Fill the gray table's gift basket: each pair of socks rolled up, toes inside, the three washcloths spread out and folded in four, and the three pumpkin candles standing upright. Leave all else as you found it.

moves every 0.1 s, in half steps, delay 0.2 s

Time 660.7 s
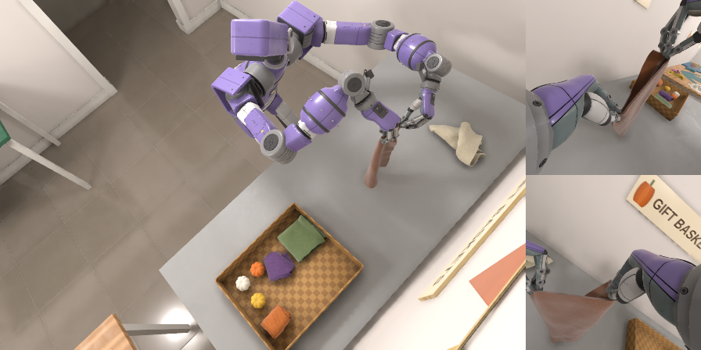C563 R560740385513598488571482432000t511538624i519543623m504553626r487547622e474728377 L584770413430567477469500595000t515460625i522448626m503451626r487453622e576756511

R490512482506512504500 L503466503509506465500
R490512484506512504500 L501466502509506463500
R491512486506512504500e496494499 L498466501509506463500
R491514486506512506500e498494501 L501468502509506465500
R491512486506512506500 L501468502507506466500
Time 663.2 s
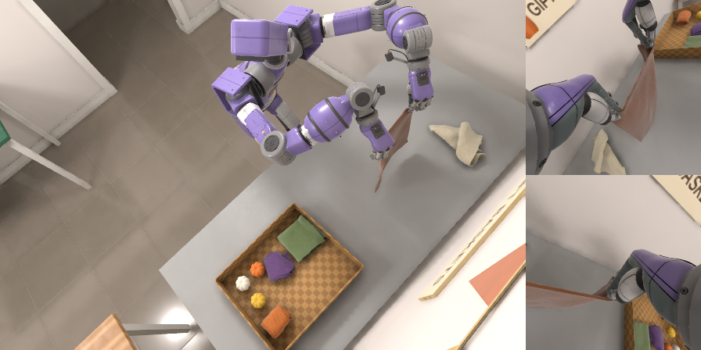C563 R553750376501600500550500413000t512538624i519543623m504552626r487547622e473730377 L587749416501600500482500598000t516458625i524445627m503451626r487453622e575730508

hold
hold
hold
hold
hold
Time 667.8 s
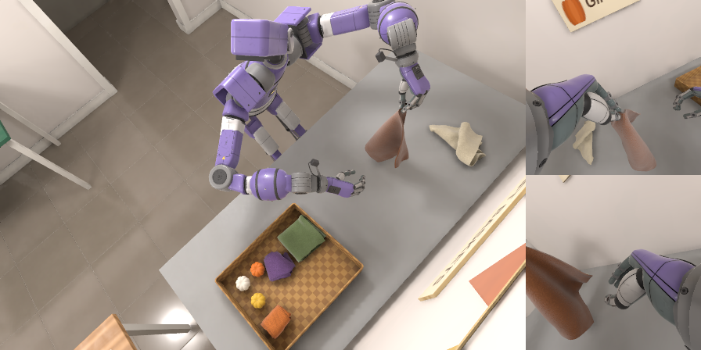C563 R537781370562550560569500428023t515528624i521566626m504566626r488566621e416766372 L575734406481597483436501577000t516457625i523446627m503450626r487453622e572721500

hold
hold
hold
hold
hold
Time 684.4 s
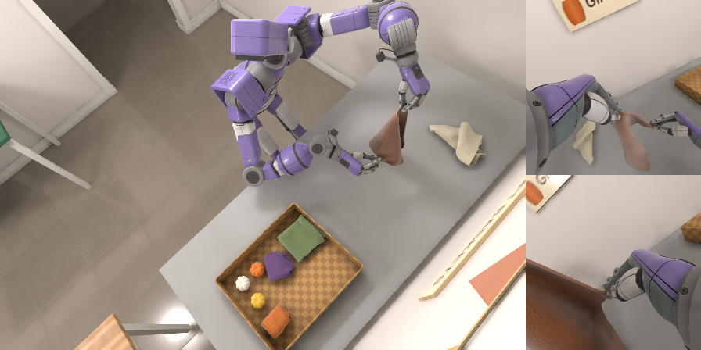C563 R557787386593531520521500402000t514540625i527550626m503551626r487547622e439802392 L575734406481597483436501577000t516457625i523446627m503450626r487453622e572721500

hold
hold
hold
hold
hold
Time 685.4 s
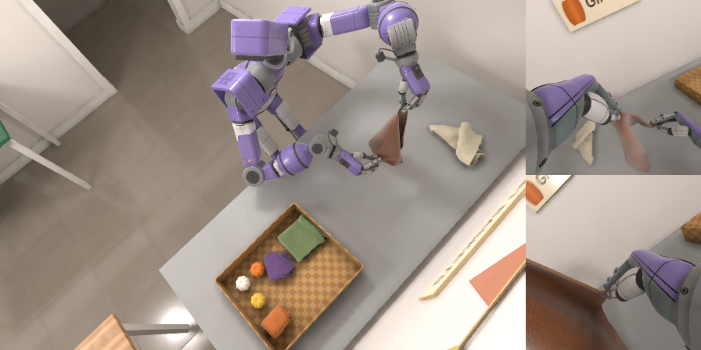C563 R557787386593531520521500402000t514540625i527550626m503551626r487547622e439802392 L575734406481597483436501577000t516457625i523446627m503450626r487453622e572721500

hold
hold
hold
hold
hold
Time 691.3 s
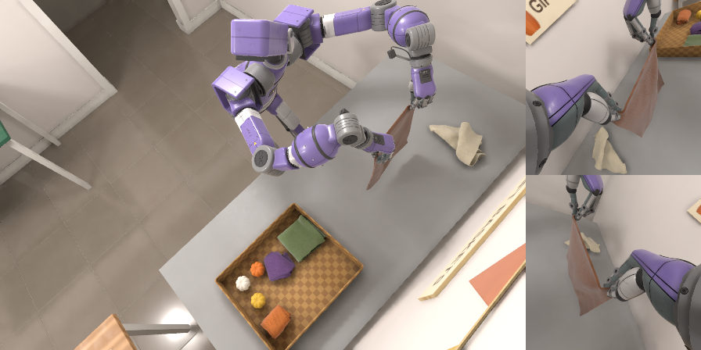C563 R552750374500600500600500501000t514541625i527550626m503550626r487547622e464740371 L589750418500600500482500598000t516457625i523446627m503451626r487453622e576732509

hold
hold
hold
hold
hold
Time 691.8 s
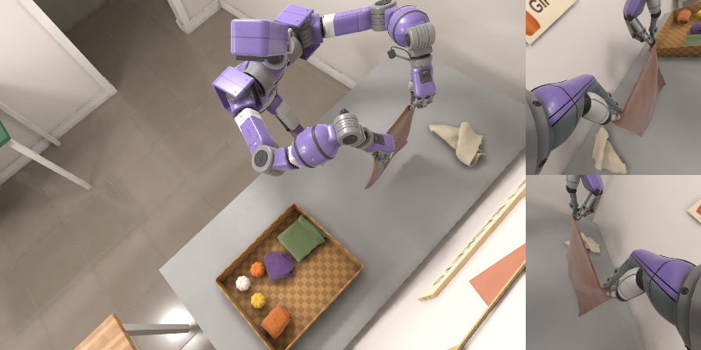C563 R552750374500600500600500501000t514541625i527550626m503550626r487547622e464740371 L589750418500600500482500598000t516457625i523446627m503451626r487453622e576732509

hold
hold
hold
hold
hold
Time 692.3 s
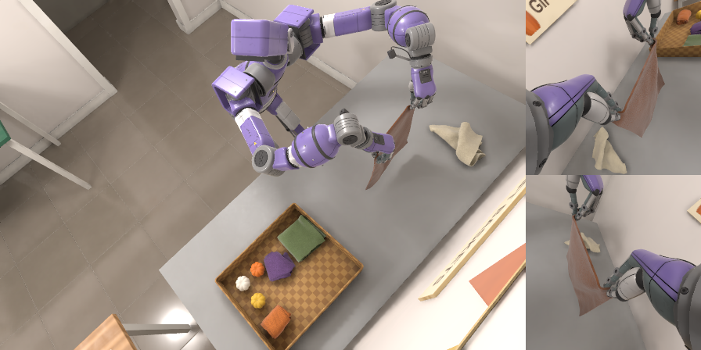C563 R552750374500600500600500501000t514541625i527550626m503550626r487547622e464740371 L589750418500600500482500598000t516457625i523446627m503451626r487453622e576732509

hold
R500506500 L500506500
R500514500 L500514500
R499526498 L502526499
R499536498 L502536499e503510514
R500546500 L502544499e503516514
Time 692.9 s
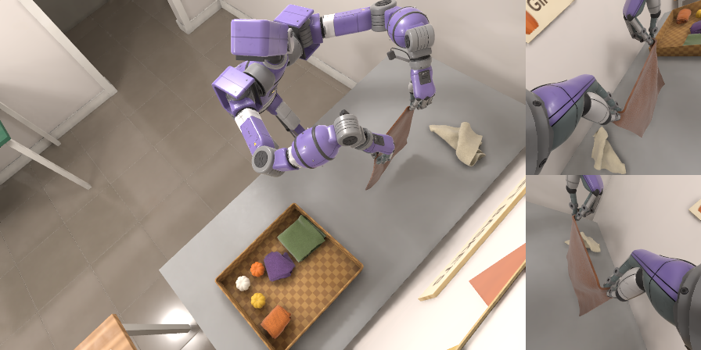C563 R552752374500600500600500501000t514541625i527550626m503550626r487547622e464740371 L589752418500600500482500598000t516457625i523446627m503451626r487453622e576732509

R500552500500502500500 L501550502e503524516
R498552501 L499554503e504528511
R494548502 L495548504498500501500e503524516
R488546508 L489544510e503524520
R482538515 L484538516e502518525
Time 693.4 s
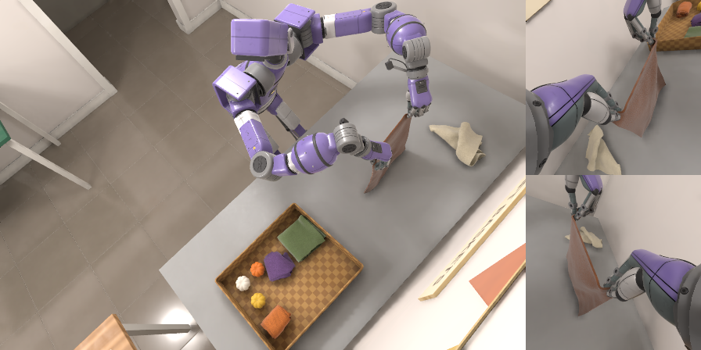C563 R551765374500600500600500499000t514541625i527550626m503550626r487547622e460748370 L588765418500600500482500598000t516457625i523446627m503451626r487453622e577739513

R475532521 L477532520
R470532525 L470532525
R468534525 L467532528
R467536528 L467538528
R467540528 L467542528
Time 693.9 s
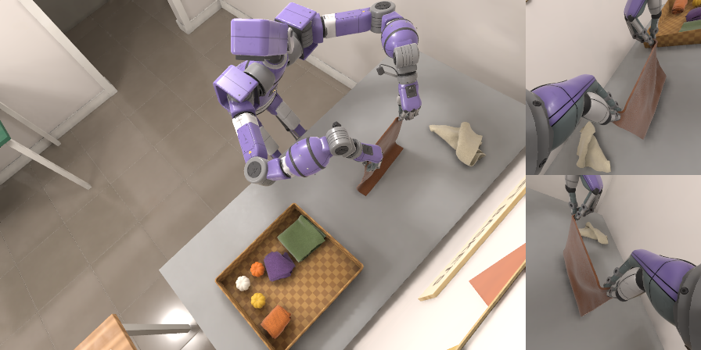C563 R546773378500600500600500499000t514541625i527550626m503550626r487547622e454753369 L583773423500600499482501598000t516457625i523446627m503451626r487453622e577742518

R465546529 L465546529
R463548529 L466546530
R463548529 L464548531
R465546529 L463546529
R465546529 L465544529e494512527
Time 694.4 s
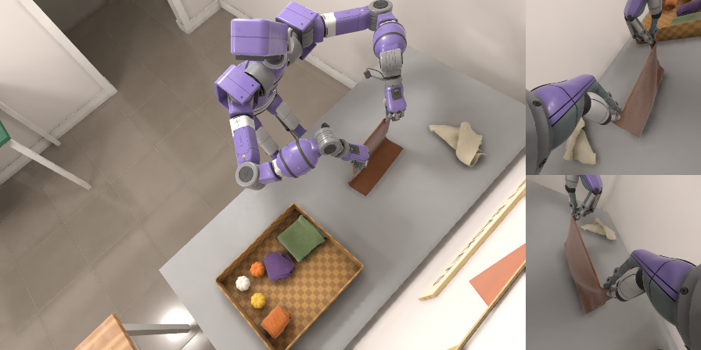C563 R537784386501600500600499499000t514541625i527550626m503550626r487547622e444759368 L574784430500600499482501598000t516457625i523446627m503451626r487453622e577747527

R464546531 L466546530e494510532
R464546531e465510501 L466546530
R465544529 L465544529
R465544529 L465544529
R463544529 L464544531
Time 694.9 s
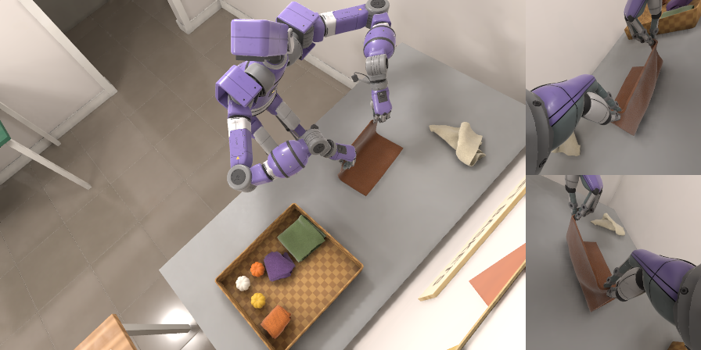C563 R528796394500600500600500499000t514541625i527550626m503550626r487547622e435763369 L565796438500600500482500598000t516457625i523446627m503451626r487453622e575751535

R462544530 L464544531
R464542531 L462542532
R464544531 L462544532
R464542531 L464542531
R462544532 L462544532
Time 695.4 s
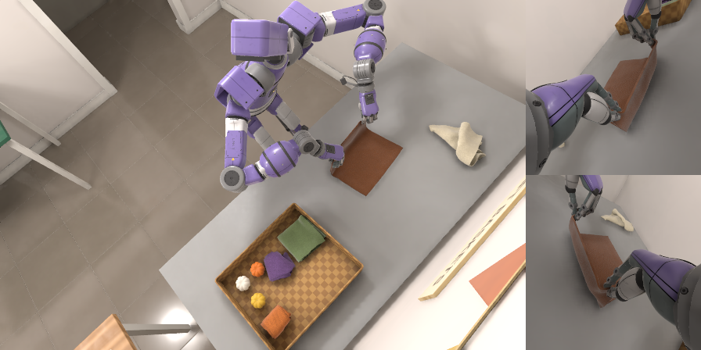C563 R519808401500600500600500499000t514541625i527550626m503550626r487547622e426767370 L555807446500600500482500598000t516457625i523446627m503451626r487453622e573756542

R463540529 L463540529
R465538527 L465538529
R468536525 L470536525
R472534524 L474534523e492508513
R479526520 L477528518
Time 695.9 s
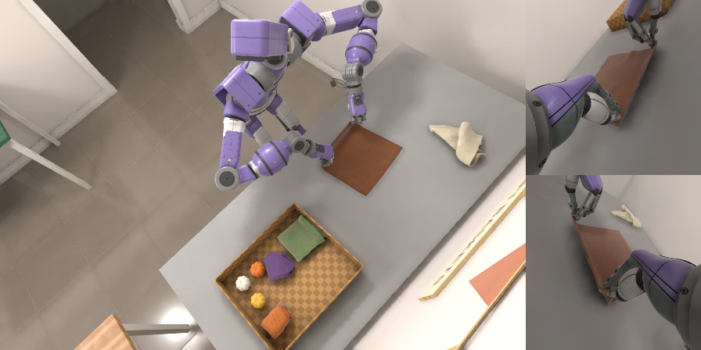C563 R509818409500600500600500499000t514541625i527550626m503550626r487547622e419771373 L546818454500600500482500598000t516457625i523446627m503451626r487453622e570761547

R482520517 L482522515
R487516511 L487516511
R491512505 L492510507
R496506501
hold
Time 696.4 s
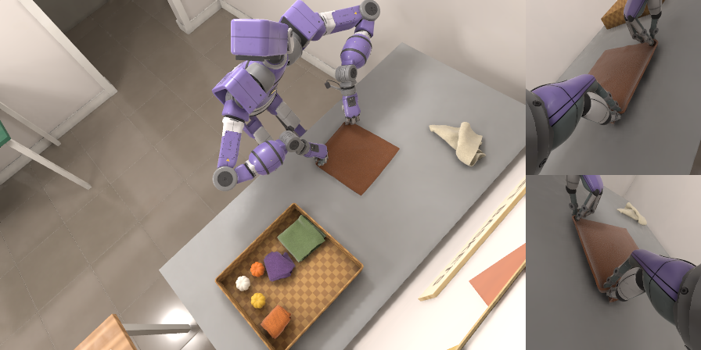C563 R504824413500600500600500499000t514541625i527550626m503550626r487547622e415773375 L541824457500600500482500598000t516457625i523446627m503451626r487453622e568763550

L501500502
hold
R500498500 L500498500
R503492497501502502500 L503492497503498501500
R508484493501506504500 L508484491504494501500
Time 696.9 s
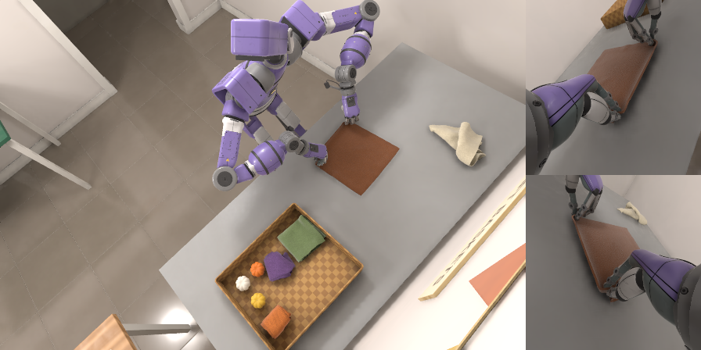C563 R504825413500600500600500499000t514541625i527550626m503550626r487547622e414773375 L541824458500600500482500598000t516457625i523446627m503451626r487453622e568763550

R514472487501512508500 L516472484507486502500
R521460480501518510500 L521462480511482502500
R526454477503522514500 L528454476512478504500
R528452476503524514500 L528452471514476504500
R529452473501526515500e563486485 L530452471515474506500
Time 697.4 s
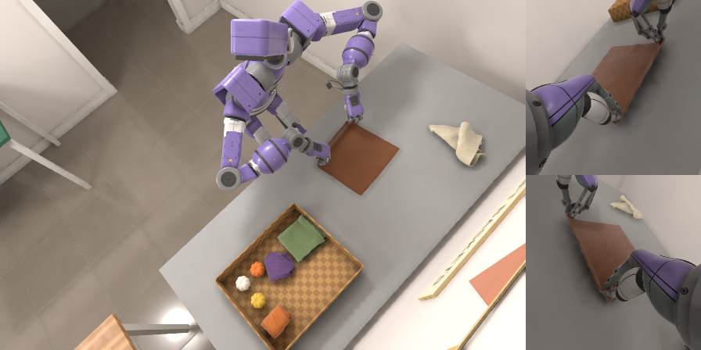C563 R507818410495600501599506490000t514541625i527550626m503550626r487547622e419773374 L544818455498600506472494596000t516457625i523446627m503451626r487453622e570762545

R531456473503526516500 L530454471515474506500
R533458472503526516500 L534458470515474506500e518474446
R532462470505528515500 L535462467515472506500
R533466468505530515500 L537466466513470508500
R535470467507530515500 L538470464513470508500
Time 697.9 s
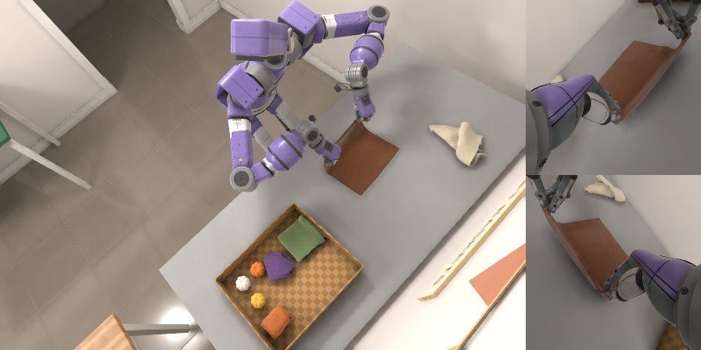C563 R515806404482598507593519467000t514541625i527550625m503550626r487547622e435770371 L552806447490598517452480585000t516457624i523446627m503451626r487453622e575758532

R535476467507528515500 L540478463514470510500
R535486465507528515500 L538488464512470511500
R535498465507530515500 L537498466512470511500
R535508467509530514500 L537508466512472511500
R535518465510528511500 L539518466510472511500
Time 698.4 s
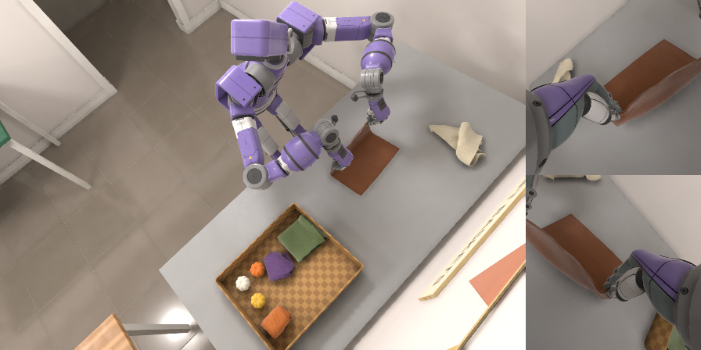C563 R523800395472594520577534446000t514541625i526549625m503550626r487547622e449767371 L562800438475594524433466566000t516457624i523447627m503451626r487453622e577754518

R535526465510528511500 L540526468508472512500
R533534466510526509500 L538534468508474510500
R532540468510526509500 L538540468508474510500e492508458
R530542469509524508500 L536542469506476511500
R528542470509522508500 L535542471503478509500
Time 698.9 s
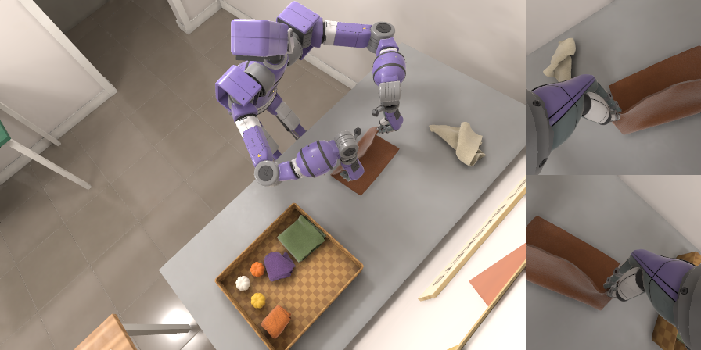C563 R532806387469588537557548433000t514541624i526549625m503550626r487547622e459768373 L571806430459588524424452544000t516457624i523446627m503451626r487453622e576756506

R528544471508520506500 L531546473503480509500
R526548472508518504500 L531546473503482509500
R525548475505514503500e525504513 L528546476502486506500
R520544478503510501500 L525544479503490501500
R516532484 L518536485
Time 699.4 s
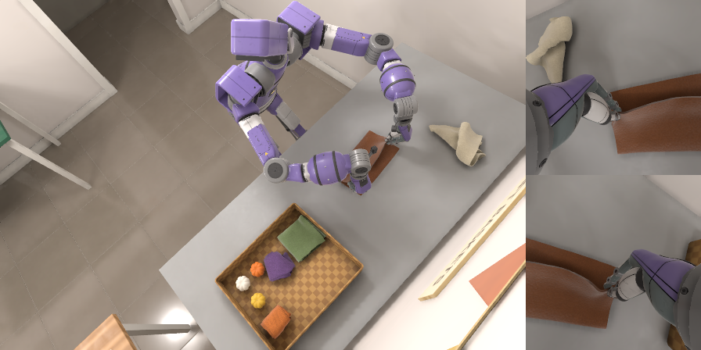C563 R539818380472582549541557429000t514541624i526549625m503551626r487547622e466771377 L579817422446582519423443528000t516457624i523446627m503451626r487453622e573760496

R510522492 L511522490
R505510496 L504510494
hold
L500500500498500501500
hold
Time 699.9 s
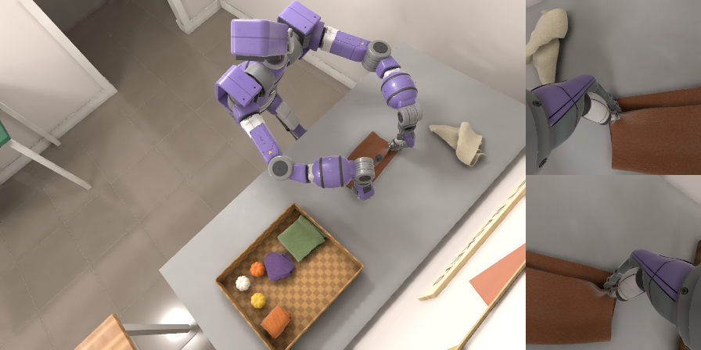C563 R542824377473582551539558428000t514541624i526549625m503551626r487547622e470772380 L583824419446582518422443525000t516457624i523446627m503451626r487453622e570763490

hold
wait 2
R506494492498500501500 L509494497501500497500
R509490484493500498500 L517490494500500494500m502507496
R510492486485500492500t503516493i494491496m501496497r500503500 L515492493494500483500t501485493i497512495m501504497r500497500
R504500492475500487500t502508498i494497499m501499499r500504500 L507500496491500473500t499494498i497506498m501500499r500495500
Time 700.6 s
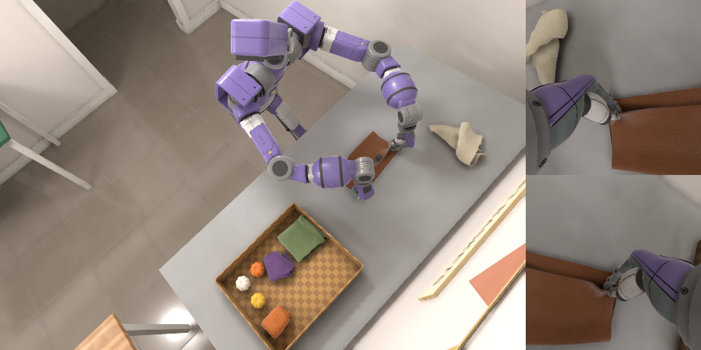C563 R543824377473582550539557428000t514541624i526549625m503551626r487547622e471771380 L583824419446582518422443525000t516457624i523446627m503451626r487453622e570763490

R501502497470500485500t502495500i496506500m501507500r500511501 L504502499489500468500t499507500i498496499m500492500r500490500
R501502497469500483500t503498500i498503499m501502499r500505500 L502502499489500468500t499503500i498501499m500496500r500495500
R503502497469500483500t503493500i498510500m501506499r500508500 L504502499489500468500t500508500i499496498m500493499r500492500e508494525
R501502497469500483500t502497500i498504499m500502500r500502499 L506500498489500468500t500504500i500498499m500498500r500497500
R503500495469500483500t501493500i499507499m500507500r500507500 L506498498488500466500t500508500i500492499m500493500r500493500
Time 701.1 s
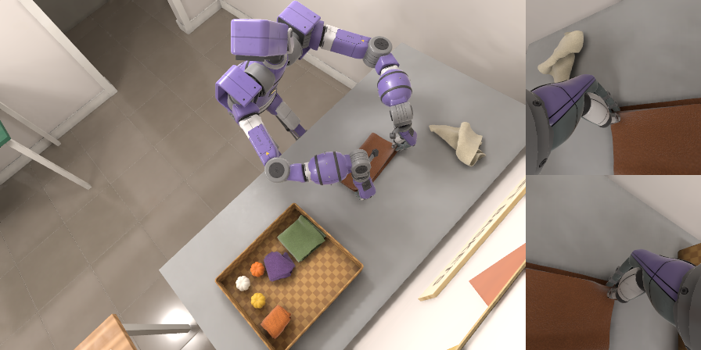C563 R545823374483593531544536418002t514538624i522555626m504555625r487555622e466772378 L586824418466593511411464529002t515461624i521444626m504445626r487445621e572763495

R503500495471500484500t500498500i500501499m500502500r500503500 L504500499488500466500t500502500i500497500m500498500r500497500
R504500492471500484500t499493500i501506500m500507500r500507500 L508500497488500466500t500506500i500493501m500493500r500493500
R505500490469500483500t499497500i501502501m500503500r500503500 L511500496489500468500t500502500i500498501m500497500r500497500
R509500484469500483500t500494500i500505501m500506500r500506500 L517500494490500470500t500506500i500494500m500494500r500494500
R511496482472498486500t500498500i500502500m500502500r500503500e495502497 L521498493490500472500t500502500i500499500m500498500r500498500
